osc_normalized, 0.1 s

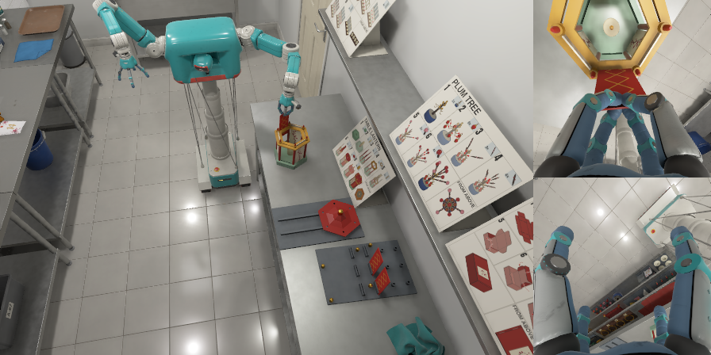R 293 -385 1283, 0 0 -100, 0 100 0, 126, tips 0 -73 123, 72 0 123, 0 72 123, -72 0 123. L 573 385 1152, 4 -12 -99, 95 -30 7, 1, tips 0 7 122, 8 0 122, 0 -7 123, -7 0 122. Base. Camera 1907 43 2451, -58 11 -81, 18 98 0

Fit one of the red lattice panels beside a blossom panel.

[0.000, 0.000, 0.000, 0.000, 0.000, 0.000, -1.00, 0.000, 0.000, 0.000, 0.000, 0.000, 0.000, 0.000, 0.000, 0.000, 0.000, 0.000, 0.000, -0.001, 0.003, -0.092, 0.000, 0.000, 0.000, 1.00, 0.000, 0.000, 0.000, 0.000, 0.000, 0.000, 0.000, 0.000, 0.000, 0.000, 0.000, 0.000, 0.000, 0.000, 0.000]
